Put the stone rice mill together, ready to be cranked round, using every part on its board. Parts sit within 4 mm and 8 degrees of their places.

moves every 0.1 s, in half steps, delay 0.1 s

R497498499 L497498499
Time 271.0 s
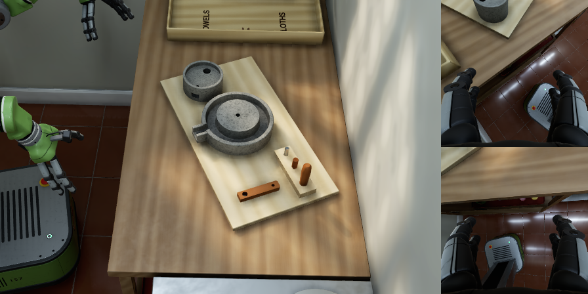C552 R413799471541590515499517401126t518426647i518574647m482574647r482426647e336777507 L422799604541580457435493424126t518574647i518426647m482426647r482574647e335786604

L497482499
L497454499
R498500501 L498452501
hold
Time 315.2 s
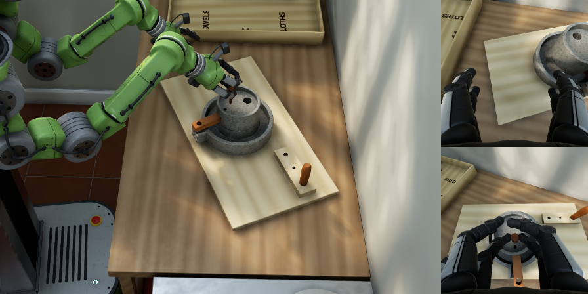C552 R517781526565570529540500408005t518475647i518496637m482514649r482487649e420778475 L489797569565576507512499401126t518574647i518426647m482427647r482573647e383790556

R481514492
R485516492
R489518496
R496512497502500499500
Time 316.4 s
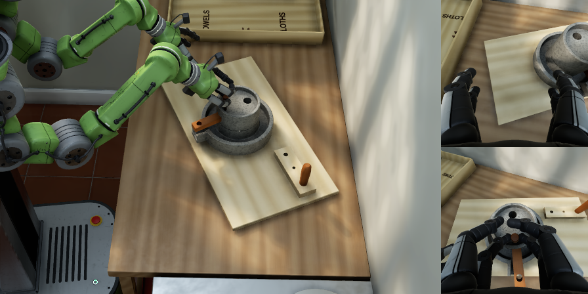C552 R514787524565570529540501408005t518475647i518496637m482514649r482487649e415781472 L489797569565576507512499401126t518574647i518426647m482427647r482573647e383790556

R498512501
R498524501
R497530499
R499528498
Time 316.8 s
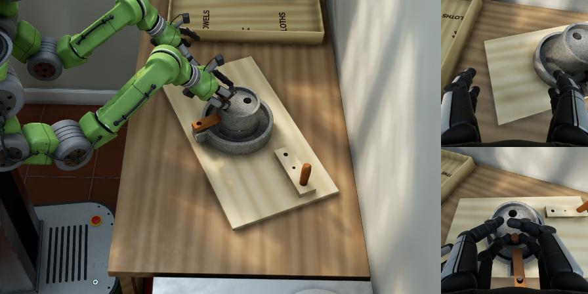C552 R514790525565570529540501408005t518475647i518496637m482514649r482487649e414782472 L489797569565576507512499401126t518574647i518426647m482427647r482573647e383790556

R499520498
hold
hold
hold
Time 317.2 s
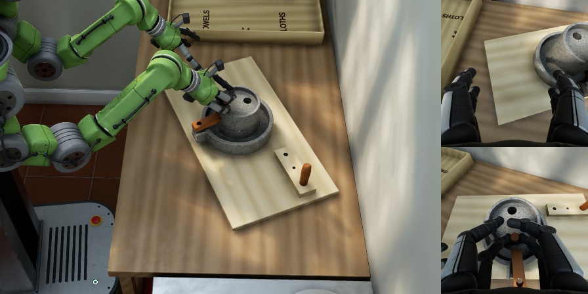C552 R514793524565570529540501408005t518475647i518496637m482514649r482487649e413783471 L489797569565576507512499401126t518574647i518426647m482427647r482573647e383790556

Ri500507505m500506500r500494500
Ri500516508m500511500r500490500
Ri500516507
Ri500514505r500493500
Ri500513503m500500499r500499499
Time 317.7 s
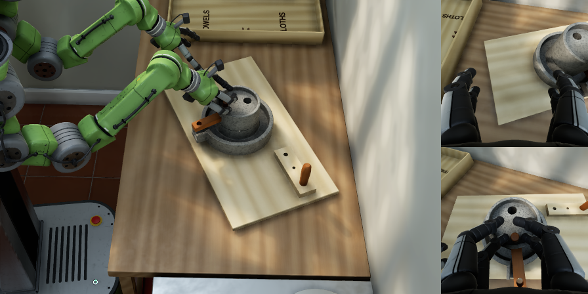C552 R514793524565570529540501408017t518475647i518508644m482522649r482480649e413783471 L489797569565576507512499401126t518574647i518426647m482427647r482573647e383790556

Rm500497498r500501498
hold
Ri500503500
R497498499
